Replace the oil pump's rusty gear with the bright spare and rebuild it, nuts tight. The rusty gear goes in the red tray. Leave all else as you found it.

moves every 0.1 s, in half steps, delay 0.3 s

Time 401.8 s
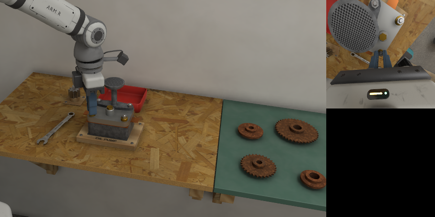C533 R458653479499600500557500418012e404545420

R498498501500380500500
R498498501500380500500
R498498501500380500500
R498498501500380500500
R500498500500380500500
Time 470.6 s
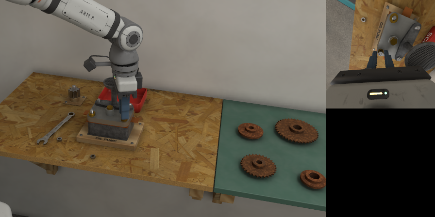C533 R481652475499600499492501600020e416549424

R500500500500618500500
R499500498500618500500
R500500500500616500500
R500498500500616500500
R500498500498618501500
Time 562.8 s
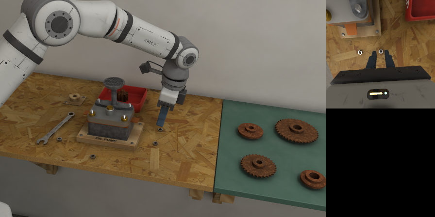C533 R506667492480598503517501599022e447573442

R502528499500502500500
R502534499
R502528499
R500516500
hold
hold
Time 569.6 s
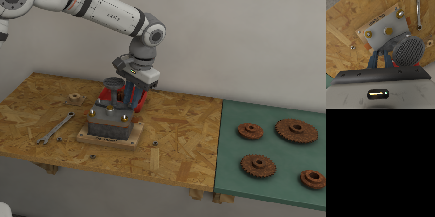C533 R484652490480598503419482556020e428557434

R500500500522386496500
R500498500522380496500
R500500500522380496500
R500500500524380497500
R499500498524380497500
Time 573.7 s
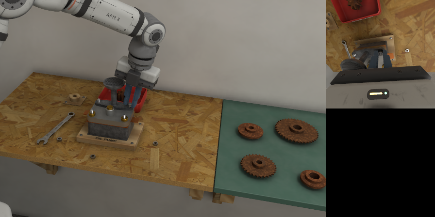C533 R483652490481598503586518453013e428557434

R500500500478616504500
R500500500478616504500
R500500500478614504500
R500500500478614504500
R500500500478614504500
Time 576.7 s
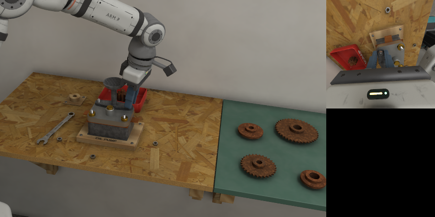C533 R483652490480598503491501400020e428557434

R502500499522380496500
R500500500522380496500
R498500501524380496500
R500500500524380496500
R500498500524380496500
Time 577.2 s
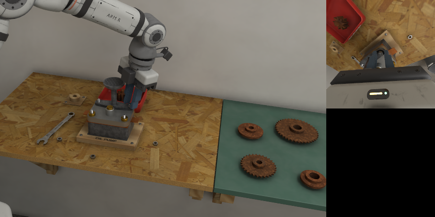C533 R483652490480598503582518446020e428557434

R500498500522380496500
R500500500522380496500
R500500500522380496500
R500500500524382497500
R500500500524382497500
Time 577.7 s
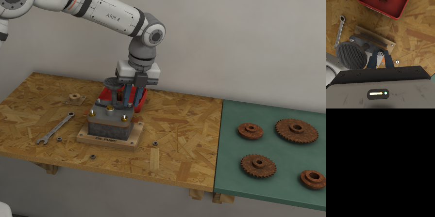C533 R483652490480598503585516550020e428557434

R500500500522388496491
R500500500513428496500
R500498500506472498500
hold
R500500500500500500500
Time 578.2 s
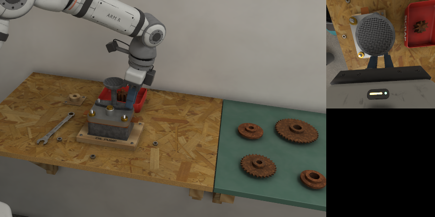C533 R483652490480598503510499600013e428557434

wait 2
R500500500492546502500
R500500500482592503500
R500500500478614504500
R500500500478614504500
R500498500478614504500
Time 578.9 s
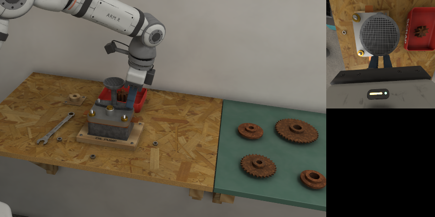C533 R483652490480598503528503596013e428557434

R500498500476614504500
R500498500476614504500
R500500500478616504500
R500500500478616502500
R500500500478614504500
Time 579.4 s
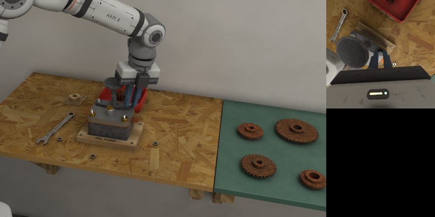C533 R483652490480598503595519524013e428557434

R500500500478614504500
R500500500478616504500
R500500500478616504500
R500500500478614504500
R500500500478614504500
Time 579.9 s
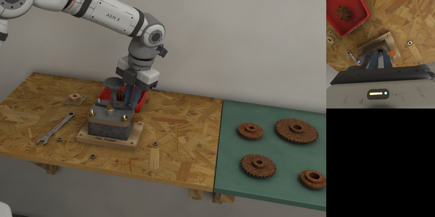C533 R483652490481598503568516428013e428557434

R500500500478614504500
R500500500478616504500
R500500500478616504500
R500500500478616504500
R500500500478614504500
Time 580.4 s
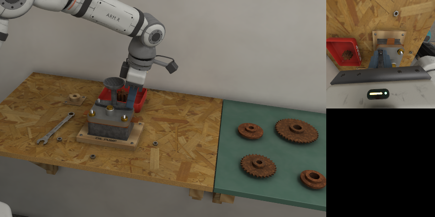C533 R483652490480598503473497404013e428557434

R500500500478614504500
R500500500478614504500
R500500500478616504500
R500500500478612504500
R500500500482592503500
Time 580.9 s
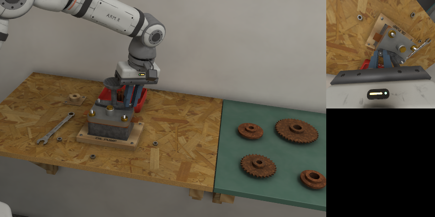C533 R483652490480598503405482476013e428557434

R500500500486566502507
R500500500492536502500
R500500500498514501500
hold
R500500500502492499500
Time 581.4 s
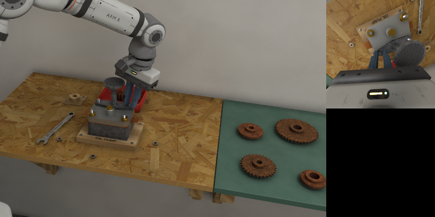C533 R483652490480598503418482554020e428557434

R500500500508454500500
R500500500516412498500
R500500500522390496500
R500500500522386496500
R500500500522386496500
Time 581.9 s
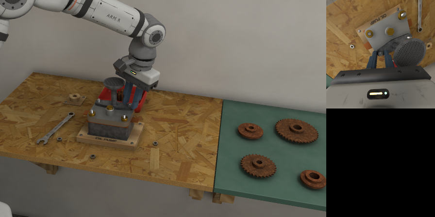C533 R483652490480598503409480537020e428557434

R500498500522386496500
R500498500522384498500
R500500500522384498500
R500500500522386496500
R500500500524386496500
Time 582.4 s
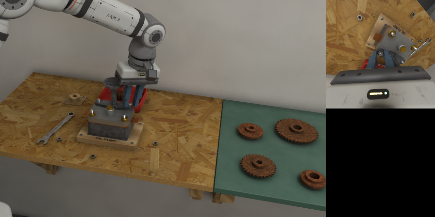C533 R483652490480598503422486439020e428557434

R500498500522384496500
R500500500522384496500
R500500500522386496500
R499500498522386498500
R499500498522386496500
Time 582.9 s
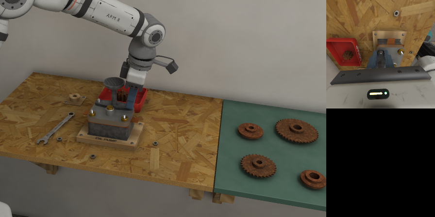C533 R484652490480598503513505401020e428557434

R500500500522386496500
R500498500522384496500
R500500500522384496500
R500500500522386496500
R500500500520394497480
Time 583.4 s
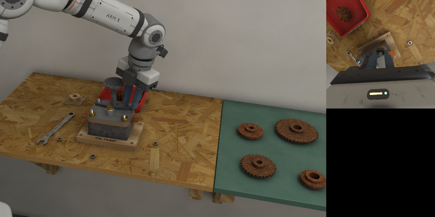C533 R483652490480598503590519462020e428557434

R500500500514430498500
hold
hold
hold
hold
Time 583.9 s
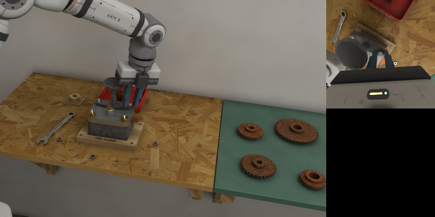C533 R483652490480598503588517544014e428557434

hold
hold
R500498500490546501500
R500498500480594503500
R500500500476618504500
R500500500477620506500
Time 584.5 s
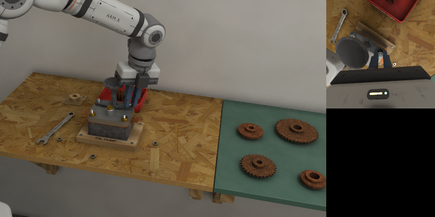C533 R483652490481598503593517533012e428557434

R500500500477620506500
R500500500477620506500
R500500500476620504500
R500500500478620504500
R500500500478620504500
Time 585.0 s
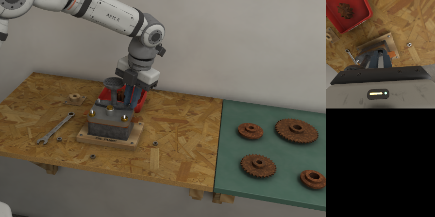C533 R483652490481598503572516432012e428557434

R500500500478620504500
R500500500476618504500
R500500500476618504500
R500500500476620504500
R500500500476620504500
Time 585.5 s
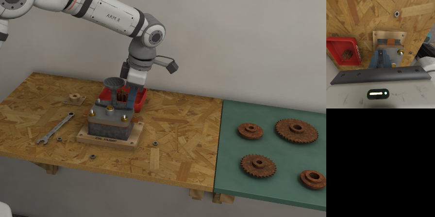C533 R483652490480598503474498403012e428557434

R500500500476620504500
R501500502476616504500
R501500502481598505500
R501500502485576504500
R501500502490544503500
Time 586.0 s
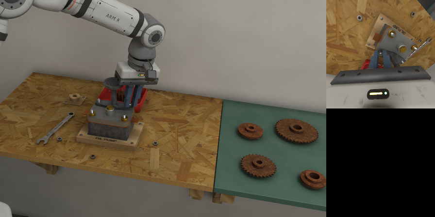C533 R483652490481598503404482477012e428557434

R501500502496518501500
hold
hold
hold
R501500502500502500510
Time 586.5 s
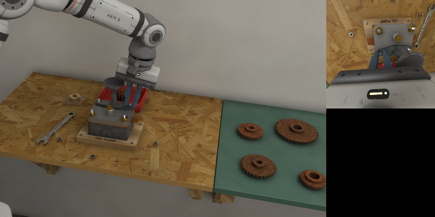C533 R483652490480598503403480513012e428557434

R501500502500502500508
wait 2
R499500498
hold
R502494499502496499500
R504482499502490499500
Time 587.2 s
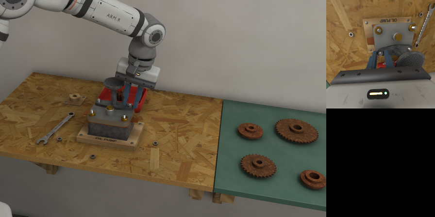C533 R483652490480598503403480514020e428557434

R506476498506468498503
R508478498512434497500
R509484495515410494500
R511488493517400493500
R514492490517398493500
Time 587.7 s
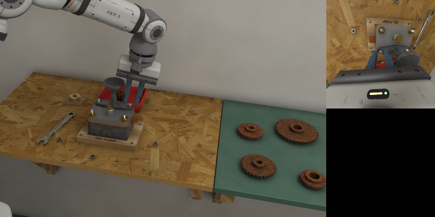C533 R485649489481598503402481489023e427557434

R517500487515398494500
R519506485515398494500
R518510483515398494500
R520510482513398494500
R520510484513398494500
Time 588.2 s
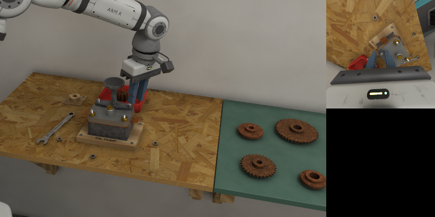C533 R488648487485599502448494415023e428556432

R520512484511398495500
R520512482511398495500
R520512482511396493500
R520512482511396493500
R519512485509396493500
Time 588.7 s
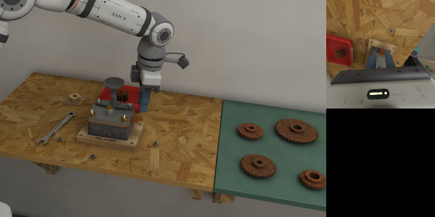C533 R494650482488599502536506407023e430557431

R519512485507398496500
R517514485507398496500
R517514487507398494500
R513516488507396494500
R514516490505396495500
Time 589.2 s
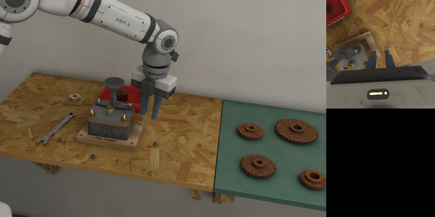C533 R499654478491600501596509474023e432558431

R512518490505396495500
R511520493503396495500
R506522492503396497500
R507522494503398497500
R505522495501398496500
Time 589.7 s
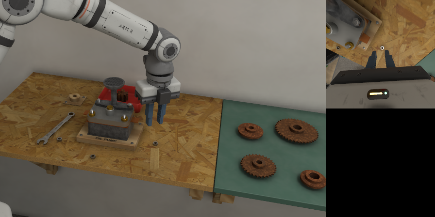C533 R502659476495600500579503562023e433558431

R505524496501398496500
R502526499501416496500
R502524499501448498500
R500518500500474500500
R500510500500490500500
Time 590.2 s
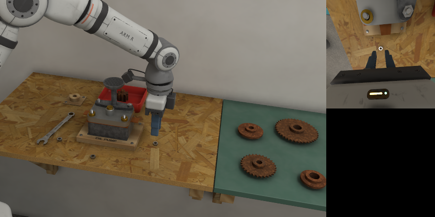C533 R503665474498600500503500600023e435560431

hold
hold
hold
R500514500
R500528500500502500500
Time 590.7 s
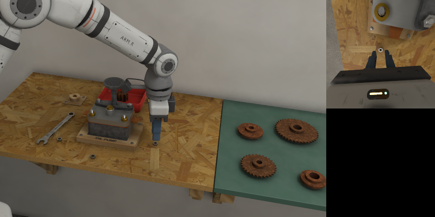C533 R503667475499600500491500600023e436560432

R500534500
R500530500
R500518500
hold
hold
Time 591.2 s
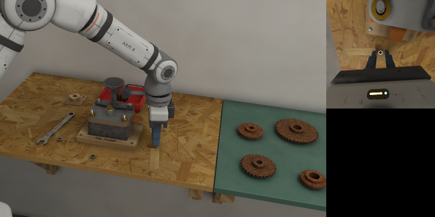C533 R503673475499600500492500600023e438562433

R500498500500500500487
hold
hold
hold
hold
hold
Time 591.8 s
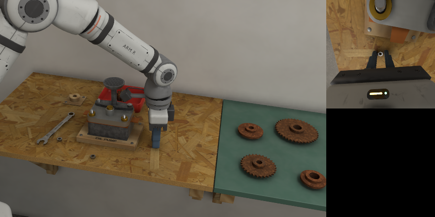C533 R503674475499600500492500600013e438563434

R500486500
R498468501500498500500
R492442500500492500500
R481424499500486500500
R463416500500484500500
R446418500500484500500
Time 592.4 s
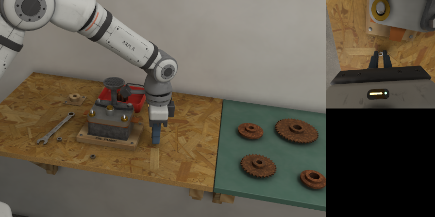C533 R503668475499600500490500599013e436560432

R436424501500484500500
R432428500500484500500
R432440502501484502500
R440458500501484502500
R463490500498488501500
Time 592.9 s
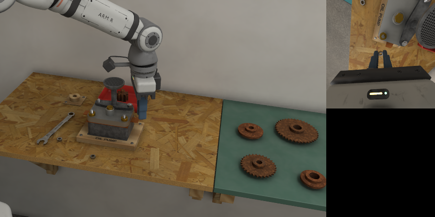C533 R489648475500600500476500597013e420551425

R487514499498494501500
R501520502
hold
hold
hold
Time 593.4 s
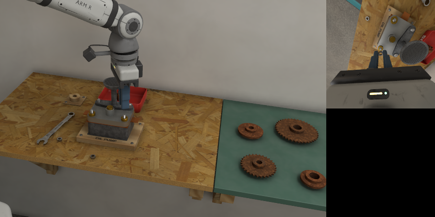C533 R481645475499600499467500595013e414548423

R500510500
R499522498
R499528498
R500524500
R498520501
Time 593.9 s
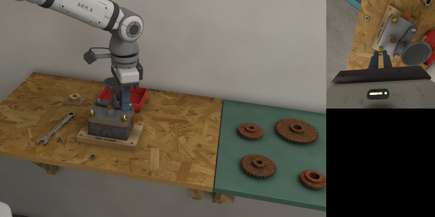C533 R481647475499600499467500595013e415549423

R500516500
hold
hold
R500502500500546500500
R500502500500592500500
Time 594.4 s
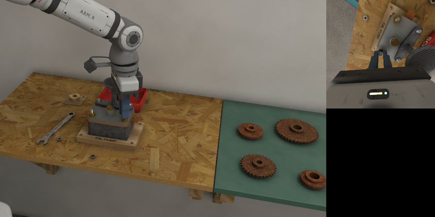C533 R481652475499600499467500595013e416549424

R500502500500614500500
R500502500500616500500
R500502500500616500500
R500502500500616500500
R500502500499618498500
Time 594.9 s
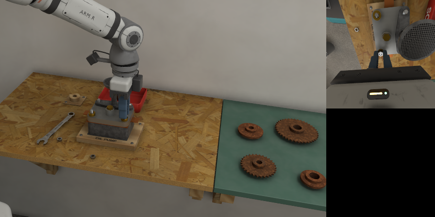C533 R481652475499600500537501593013e416549424

R499502498499618498500
R499502498500616500500
R499502498501616502500
R499502498500618500500
R499502498498618501500
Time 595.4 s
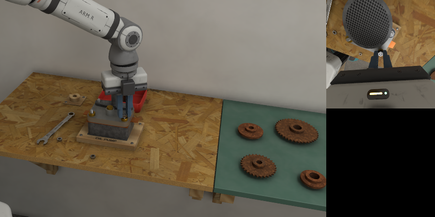C533 R481652475500600500599500515013e416549424

R499502498498616501500
R499502498500616500500
R499502498500618500500
R498502499500618500500
R498502499500616500500
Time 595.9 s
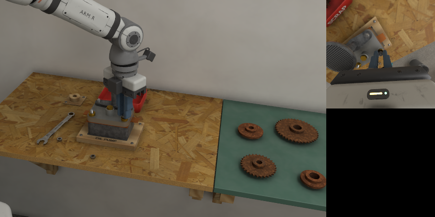C533 R481652475499600500564500423013e416549424

R498502499500616500500
R498502501500618500500
R498502501501618502500
R498502501501616502500
R498502501500616500500
